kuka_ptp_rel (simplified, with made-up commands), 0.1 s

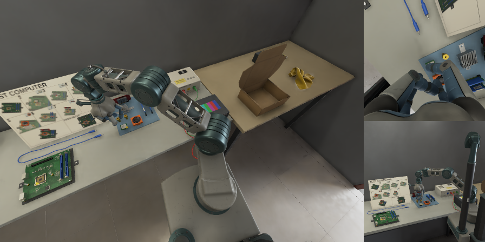R joints 12 -65 48 60 -5 71 120, 516 375 114, -2 2 -100, 47 -88 -3, 0, tips 0 28 121, 18 0 157, 0 46 158, -18 0 157. Torso joints 571. Base. Camera 9 143 731, 54 -16 -82, -28 -96 0

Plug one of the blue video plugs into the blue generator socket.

PTP_REL {A1 -4.51, A2 4.47, A3 2.63, A4 -3.86, A5 -2.14, A6 0.73, A7 5.34}
